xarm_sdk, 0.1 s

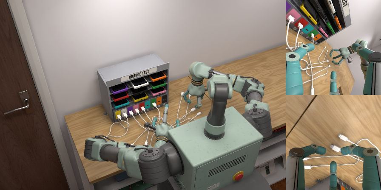R 533 -276 42, 0 0 -100, -29 96 0, 42, tips 0 -29 132, 25 14 133, -25 14 132. L 434 -42 138, 82 -57 -1, 1 -1 100, 110, tips 0 63 146, 54 -31 146, -55 -31 147. Base. Camera -544 495 1253, 69 -30 -66, -42 -91 -3
right.set_servo_cartesian([533.2, -275.5, 42.1, -180.0, -0.1, -163.0])
right.set_gripper_position(249)
right.move_thumb(0.0, -28.7, 132.5)
right.move_index(24.6, 14.4, 132.8)
right.move_middle(-25.3, 14.5, 132.4)
left.set_servo_cartesian([434.1, -42.4, 137.8, 90.7, -0.3, 55.1])
left.set_gripper_position(656)
left.move_thumb(0.0, 62.9, 146.2)
left.move_index(54.3, -31.3, 146.3)
left.move_middle(-54.6, -31.4, 146.5)
base.move(0.0, 0.0, 0.0)

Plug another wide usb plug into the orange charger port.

right.set_servo_cartesian([534.4, -276.3, 11.4, -180.0, 0.0, -163.5])
right.set_gripper_position(203)
right.move_thumb(0.0, -22.7, 132.5)
right.move_index(20.6, 11.4, 132.8)
right.move_middle(-21.3, 12.5, 132.4)
left.set_servo_cartesian([434.3, -42.5, 137.9, 90.7, -0.2, 55.1])
left.set_gripper_position(661)
left.move_index(55.0, -31.6, 146.1)
left.move_middle(-55.3, -31.7, 146.3)
base.move(0.2, 0.0, 0.0)
